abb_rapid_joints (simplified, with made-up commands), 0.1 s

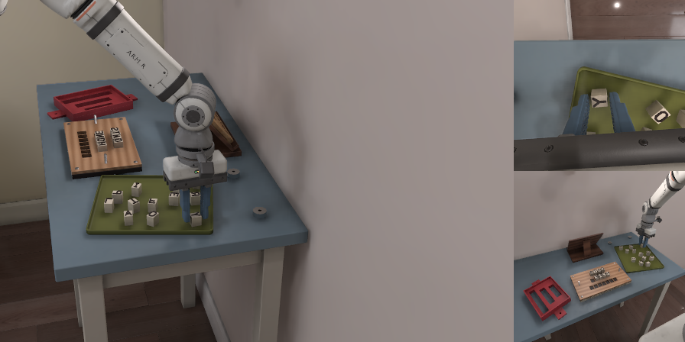R joints 18 40 95 0 45 67, 606 -179 888, 0 0 -100, -100 -9 0, 26. Torso joints 496. Base. Camera 368 -1226 1596, 28 82 -49, 95 -30 5
MoveAbsJ [18.2,40.1,95.1,0.0,44.8,66.7], v10, fine, tool0;
g_MoveTo 25.7;
Set_torso [495.9];
Set_base [0.0,0.0,0.0];

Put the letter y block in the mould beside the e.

MoveAbsJ [18.2,40.1,95.3,0.0,44.7,66.7], v10, fine, tool0;
g_MoveTo 11.7;
